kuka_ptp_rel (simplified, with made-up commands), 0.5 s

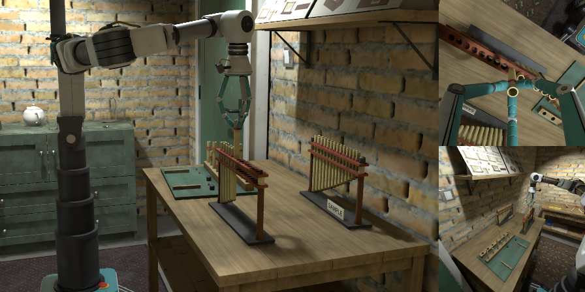R joints 106 77 -93 105 97 -99 -65, 498 -490 1108, 2 3 -100, -6 100 3, 12, tips 0 -11 199, 12 7 199, -10 6 199. Torso joints 411. Base. Camera 66 -1854 1333, 26 94 -20, 96 -26 1

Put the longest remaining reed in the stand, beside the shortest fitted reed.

PTP_REL {A1 -4.79, A2 0.96, A3 -5.03, A4 1.38, A5 -3.82, A6 9.01, A7 -0.14}
GRIP(0.0)
SET_thumb({thumb_x 0.0, thumb_y -1.3, thumb_z 0.7})
SET_index({index_x 2.4, index_y 1.0, index_z 1.2})
SET_middle({middle_x -2.0, middle_y 1.0, middle_z 0.7})
